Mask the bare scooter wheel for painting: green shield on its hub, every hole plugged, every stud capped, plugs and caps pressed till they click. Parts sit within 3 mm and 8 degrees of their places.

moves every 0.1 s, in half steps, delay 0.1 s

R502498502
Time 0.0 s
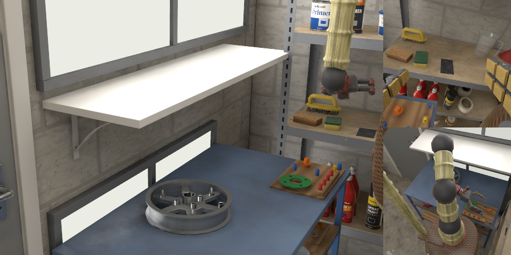C519 R645618700547535581588476459132e626490643

B500503500
B499509500
B498518500
B496527500
B495536500
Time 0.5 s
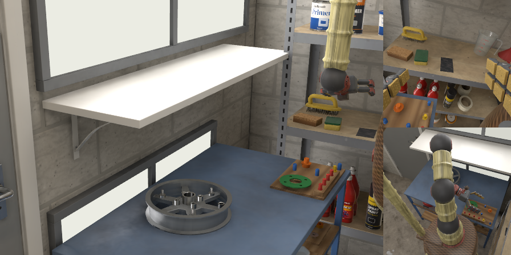C519 R643618695547535581588476459132e624490636

R501496492 B494543500
B494548500
B494551500
B494553501
B493553501
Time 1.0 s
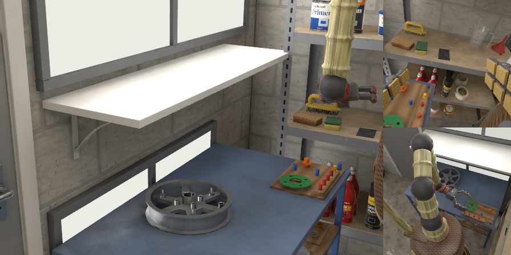C519 R636618669547535581588476459132e617490612

B493551500
B494547500
B495542500
B495536500
B496528500
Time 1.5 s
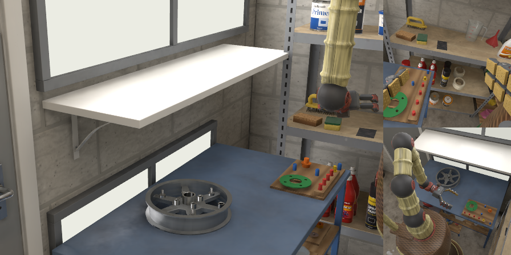C519 R629618645547535581588476460132e610490589

B498519500
B499509500
hold
hold
hold
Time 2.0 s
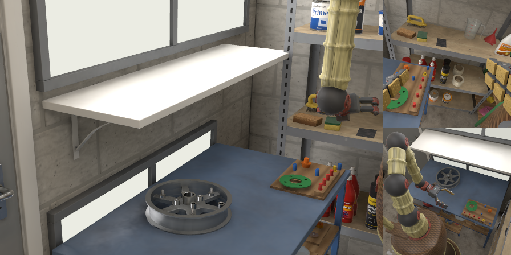C519 R628618641547535581588476460132e609490585

hold
R495514507496494500494
R488534523492486501500
R481556544486480502500
R474572557482474502500
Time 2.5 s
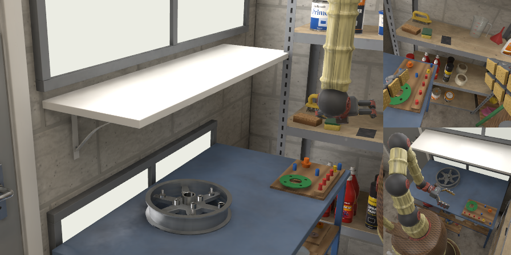C519 R625625646540539583591474468132e607493588

R469580564478470502500
R467584564478470504500
R466584562479472506500
R466584562479474506500
R466584562479474508500
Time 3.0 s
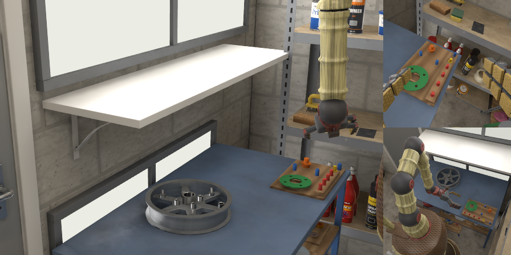C519 R616648662519556581596474496126e604504606

R467584564479476508500
R467584564479476510500
R466584562479476512500
R468586560479476512500
R470584558481476512500
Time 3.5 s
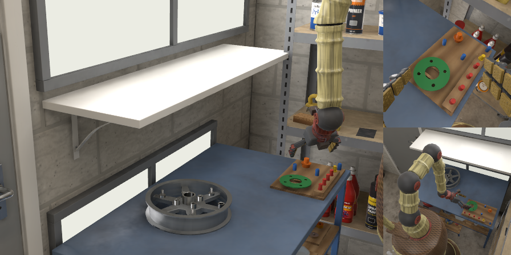C519 R607669677500569572597482517126e608515624

R473578551485480512500
R478568541487482511500
R485550528491488507500
R494534515494492505500
R496516504
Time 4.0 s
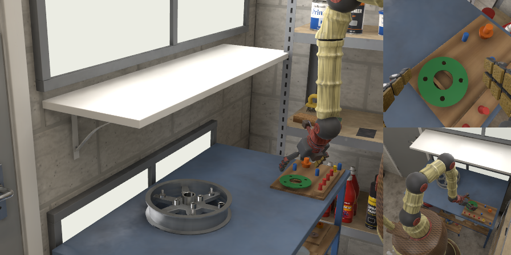C519 R601688689484576563594493533126e615530643

hold
hold
hold
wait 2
R500494498
hold
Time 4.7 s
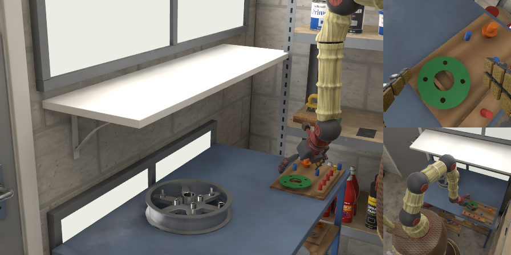C519 R601689689483576562594493534126e615531643

R502494498
hold
hold
hold
R498506496500494500500
R493516495500490500500
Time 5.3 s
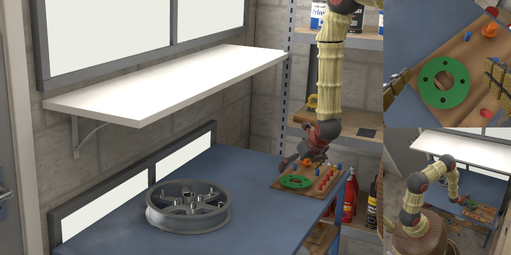C519 R601688689483576562594493534126e615531643

R496532496500492500500
R498540496500494500500
R500536496
R502524498
R502510498
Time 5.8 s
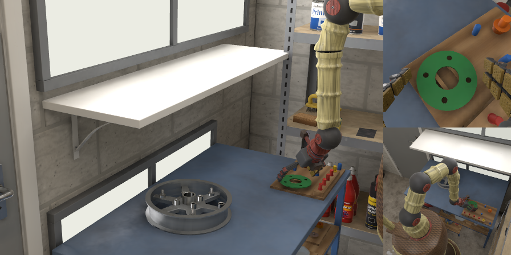C519 R599697688479576561591493540126e614540646

hold
hold
R502496498500500500478
hold
hold
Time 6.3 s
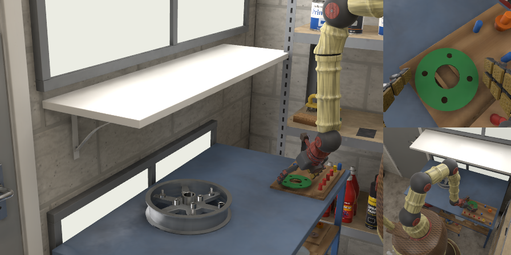C519 R599699688479577561591493540126e614541646

hold
hold
R500496498
hold
hold
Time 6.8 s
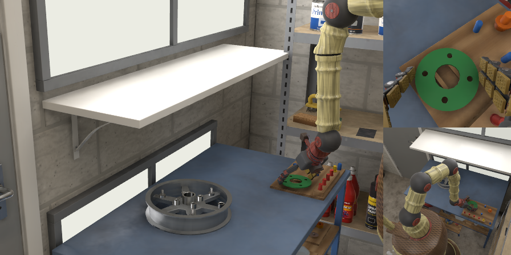C519 R599699688479577561591493540114e614541646

hold
hold
hold
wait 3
R498478496
R487460491500498500500
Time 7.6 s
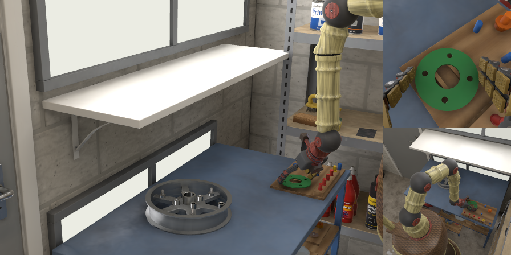C519 R599698688479577561591493540113e614539645

R461450476500496500500
R435452459500492500500
R416458451500490500500
R408466448500490500500
R408472448500492500500
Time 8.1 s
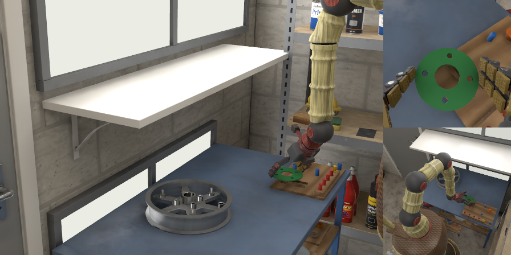C519 R584687680476577560589493545113e606529632

R408476448500492502500
R408478448500492502500
R410480447498492502500
R408482448498494502500
R408484448
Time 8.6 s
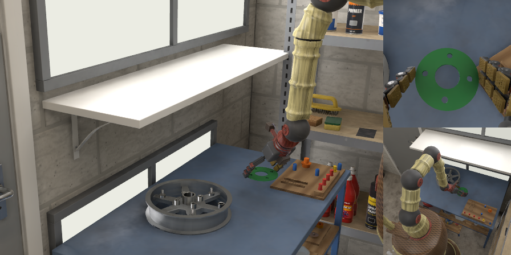C519 R559682666472576558586493550113e595526616

R408486448500496500500
R408488448
R410490447
R410490447498498502500
R408490450
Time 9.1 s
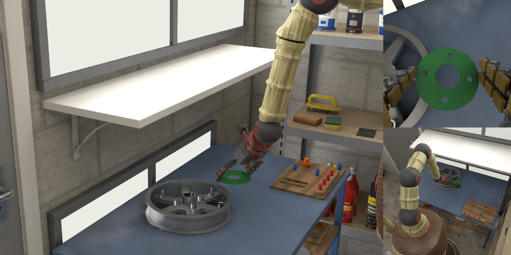C519 R537680653471576558585493552113e587526605

R410492449
R410494449500502502500
R412498449
R421502454498502502500
R434504463498502502500
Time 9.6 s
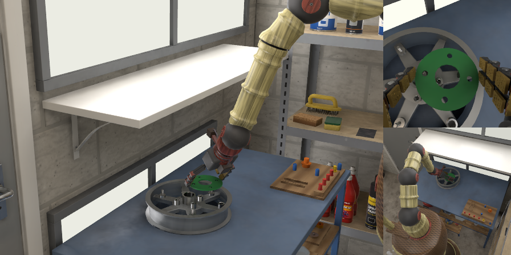C519 R510680638471576559586493551113e577533591

R455506475
R474508485
R489504495
R498498500500500500500
hold
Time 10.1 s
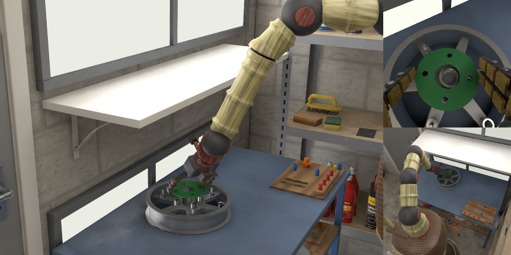C519 R500682633471576558586494550113e574538589

hold
hold
hold
R506498501
R506498503
hold
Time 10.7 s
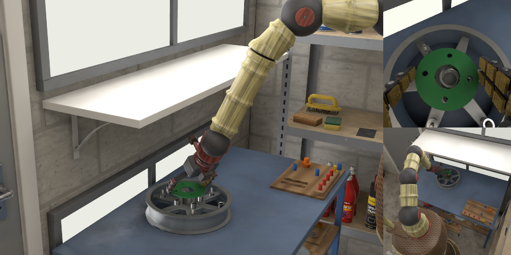C519 R500682633472576558586494550113e574538589

hold
hold
R509504505506500501500
R513510507515500504500
R510514503517500506500
R504508500513500507500
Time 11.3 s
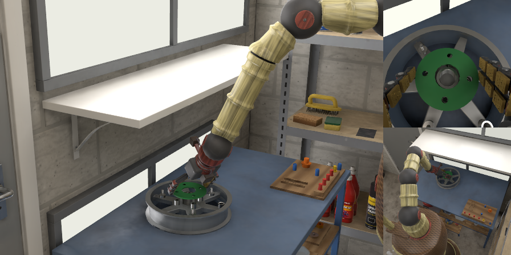C519 R502684634471572563587492549113e573542587

R502506500507500505500
R502504504
R503504506498500500500
R502506504496500496500
R502508502489500493500
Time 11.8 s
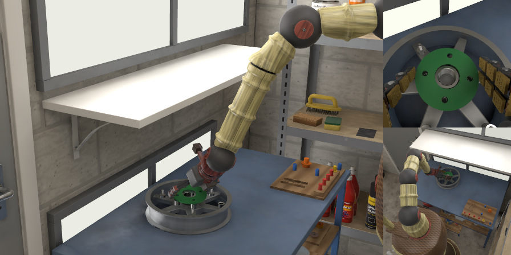C519 R502687634469569566587492549113e573545586

R502508502485500494500
R502504502487500495500
R502502502492500497500
R502500502
hold
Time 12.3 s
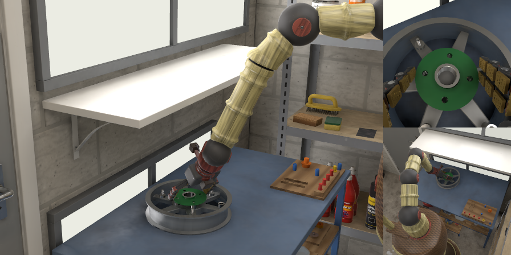C519 R501689635473576559586492550113e573544589

hold
hold
R504496502500500500513
hold
hold
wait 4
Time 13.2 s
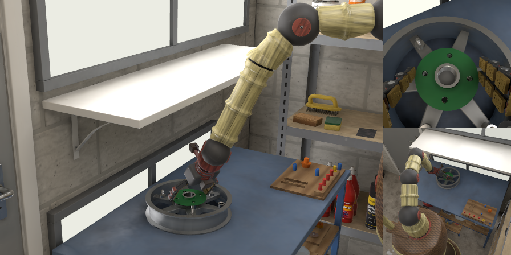C519 R501690635473576559586492550115e573544590

hold
hold
hold
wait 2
R504474500
R508454503498500500460
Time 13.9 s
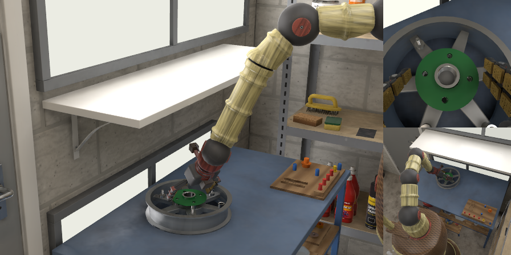C519 R501690635473576559586492550126e573544590

R538446514498500500460
R575458526500500500460
R598474534500502502500
R607484539500504502460
R609492538500504500460
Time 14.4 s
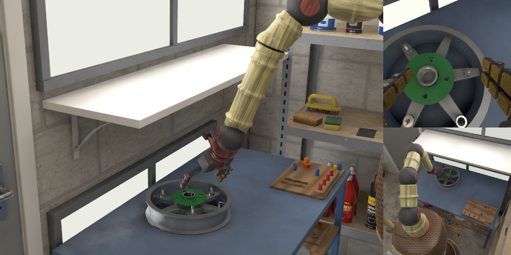C519 R517679640472576558587494549115e581529595

R609494538500504500460
R609496537500504500460
R609496538500506502460
R609496538500508502460
R611500538500508502460
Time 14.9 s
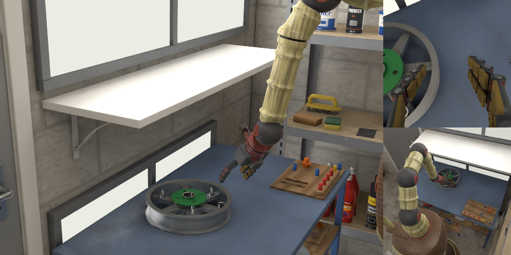C519 R545679650473576559588496547070e591523604

R611500538500508500461
R611500538500510500500
R609500538500512502500
R609502538500512502500
R609502538500514502500
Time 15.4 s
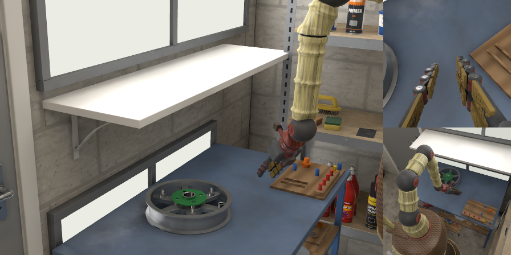C519 R574679659476576560592498539026e602522615

R609504538500516500500
R611506536500516500500
R609506538502516502500
R609508537502518502500
R608510535500520502500
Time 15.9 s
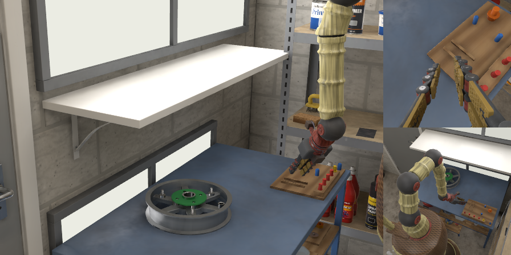C519 R602681669483576563597499526026e613524629

R596510532500520500500
R582512529502518500500
R558514520502512500500
R537514510502508500500
R519508504
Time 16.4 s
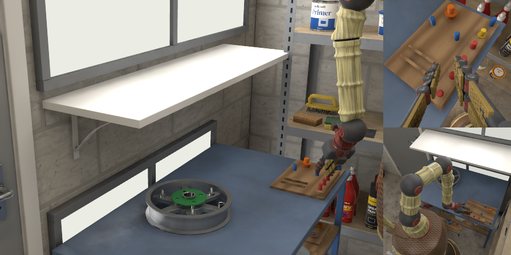C519 R622685676491576564599501513026e622528638

Re474508523
hold
hold
R498506496
R497516494
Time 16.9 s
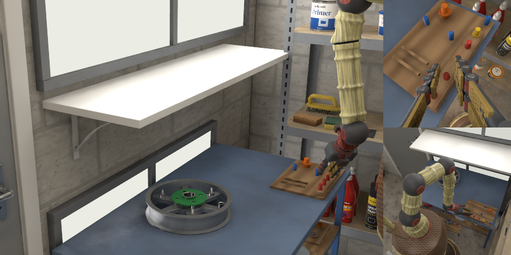C519 R625686677493576565599500511026e621530641

R497522494
R498520498
R502516498
R502510498500502500481
Re485508512
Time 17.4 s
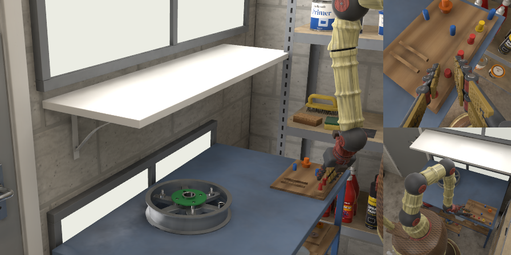C519 R624692676493575565599500511026e619536641

R502500498e489504511
Re491502511
hold
hold
hold
